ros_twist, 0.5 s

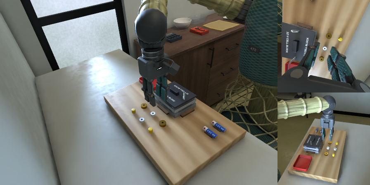R 800 151 130, 0 0 -100, 98 18 0, 35. Camera 982 591 504, -22 -77 -60, -93 35 -11

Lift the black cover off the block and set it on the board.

twist: {linear: {x: -0.156, y: -0.054, z: 0.040}, angular: {x: 0.00, y: 0.00, z: 0.00}}
gripper: {position: 0.035}
